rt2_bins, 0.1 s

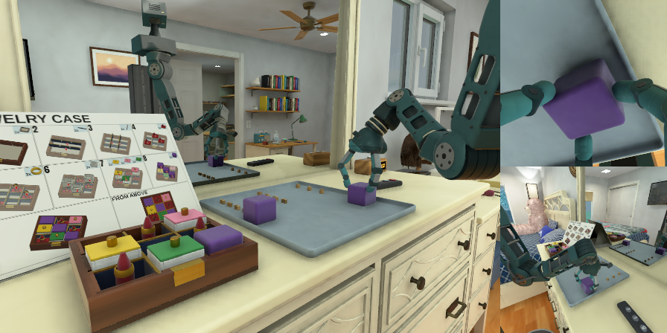R 424 -132 57, 0 16 -99, -86 -50 -8, 60, tips 0 -38 152, 33 19 152, -34 19 152. Base. Camera -12 586 238, 79 -59 -15, -60 -80 -2

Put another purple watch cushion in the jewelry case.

0 128 128 133 128 128 128 177 128 128 128 128 128 128 128 128 128 128 128 128
